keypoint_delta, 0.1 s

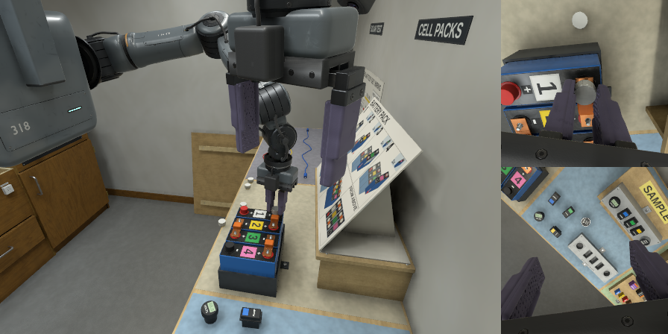R 33 110 249, 3 100 5, 73 2 -69, 94. L 62 433 608, -1 100 0, 88 1 -47, 23. Base. Camera 563, -1 45 89, 100 2 0

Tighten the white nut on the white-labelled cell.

R500500500 L500500501485500491523500509 B500500500
